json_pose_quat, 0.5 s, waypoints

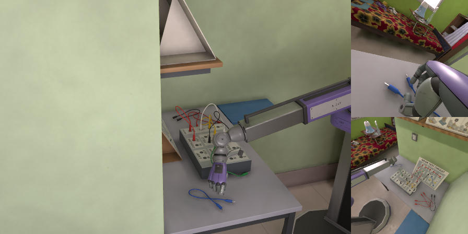R 776 -164 842, -9 7 -99, 79 62 -3, 8, tips 17 28 104, 18 67 105, 6 36 86, -9 32 78, -18 32 70. Base. Camera 1744 798 1928, -53 -71 -47, -80 60 0
{"arm": {"position": [0.776, -0.164, 0.842], "rotation": [0.057, -0.437, -0.897, -0.009], "gripper": 0.008, "thumb": [0.017, 0.028, 0.104], "index": [0.018, 0.067, 0.105], "middle": [0.006, 0.036, 0.086], "ring": [-0.009, 0.032, 0.078], "little": [-0.018, 0.032, 0.070]}, "base": [0.000, 0.000, 0.000]}

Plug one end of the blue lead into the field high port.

{"arm": {"position": [0.760, -0.147, 0.801], "rotation": [0.058, -0.448, -0.892, -0.010], "middle": [0.006, 0.036, 0.087], "little": [-0.018, 0.033, 0.070]}}
